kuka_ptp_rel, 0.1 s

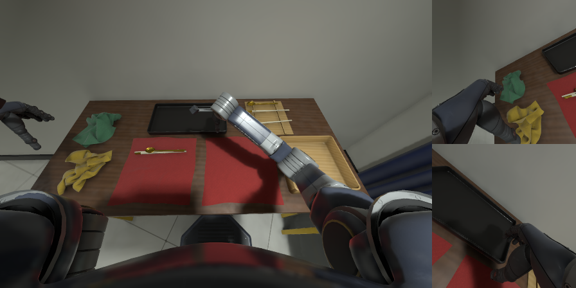R joints 9 49 -58 84 15 -85 49, 560 -3 98, 0 1 -100, 100 4 0, 73, tips 15 3 125, 21 91 126, 4 91 125, -13 92 122, -27 92 108. L joints 96 70 -52 95 68 -91 2, 381 549 263, 0 0 -100, -96 -30 0, 96, tips 15 12 123, 21 -106 124, 4 -106 125, -13 -107 122, -28 -104 102. Torso joints 596. Base. Head 0 57. Camera 103 2 624, 54 0 -84, 0 -100 0

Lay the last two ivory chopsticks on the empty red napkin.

R: PTP_REL {A1 2.82, A2 -0.12, A3 0.53, A4 -0.38, A5 1.16, A6 1.44, A7 -3.05}
R: GRIP(80.8)
R: SET_little({little_x 0.0, little_y 1.4, little_z -0.9})
